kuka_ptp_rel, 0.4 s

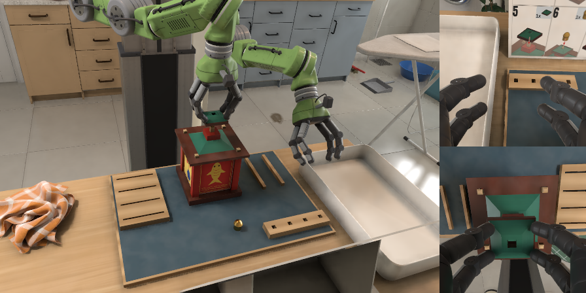R joints -31 -8 87 34 119 149 -120, 462 31 248, 0 1 -100, 0 -100 -1, 40, tips 18 -27 146, 18 28 146, -18 28 146, -18 -30 146. L joints 14 -28 58 74 31 -71 94, 591 280 163, 71 0 -70, 0 -100 0, 61, tips 18 38 146, 18 -38 146, -18 -39 146, -18 39 146. Torso joints 790. Base. Camera 1149 -233 679, -75 31 -59, 33 94 8

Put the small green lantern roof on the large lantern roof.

R: PTP_REL {A1 0.19, A2 -0.67, A3 -2.48, A4 2.24, A5 1.70, A6 -2.09, A7 1.51}
R: GRIP(25.0)
L: GRIP(61.1)
